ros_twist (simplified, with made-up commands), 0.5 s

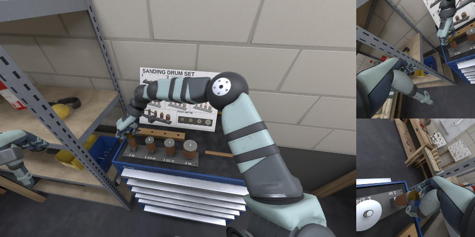R 545 13 103, -1 0 -100, -3 100 0, 11, tips 13 23 90, 15 55 91, 5 37 58, -8 33 52. L 399 200 272, 1 -1 -100, -100 0 -1, 81, tips 13 10 103, 18 -89 104, 3 -89 105, -11 -90 102. Base. Camera 132 -31 549, 67 -29 -68, -39 -92 0

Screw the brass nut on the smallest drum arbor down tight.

right_twist: {linear: {x: -0.001, y: -0.001, z: 0.000}, angular: {x: -0.03, y: 0.00, z: -1.79}}
right_gripper: {position: 0.000}
right_thumb: {thumb_x: 0.000, thumb_y: 0.000, thumb_z: 0.000}
right_index: {index_x: 0.000, index_y: 0.000, index_z: 0.000}
right_middle: {middle_x: 0.000, middle_y: 0.000, middle_z: -0.007}
right_ring: {ring_x: 0.000, ring_y: 0.000, ring_z: -0.007}
left_twist: {linear: {x: 0.000, y: -0.001, z: 0.000}, angular: {x: 0.00, y: 0.00, z: 0.00}}
left_gripper: {position: 0.081}
left_thumb: {thumb_x: 0.000, thumb_y: 0.000, thumb_z: 0.000}
left_index: {index_x: 0.000, index_y: 0.000, index_z: 0.000}
left_middle: {middle_x: 0.000, middle_y: 0.000, middle_z: 0.000}
left_ring: {ring_x: 0.000, ring_y: 0.000, ring_z: 0.000}
cmd_vel: {linear: {x: 0.000, y: 0.000}, angular: {z: 0.000}}
